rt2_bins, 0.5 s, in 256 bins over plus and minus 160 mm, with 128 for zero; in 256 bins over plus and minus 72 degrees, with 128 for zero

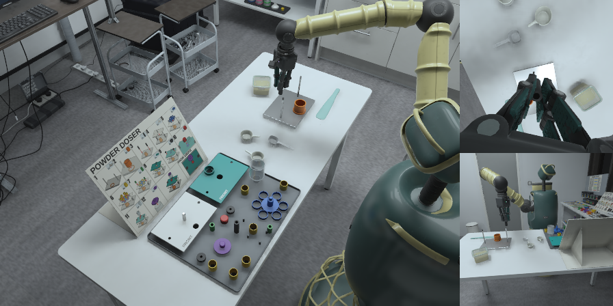R 675 -355 208, 0 1 -100, 87 -49 0, 12. Base. Camera 160 798 1185, 37 -55 -75, -84 -55 -1

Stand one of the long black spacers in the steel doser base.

0 120 122 111 128 128 128 248 128 128 128
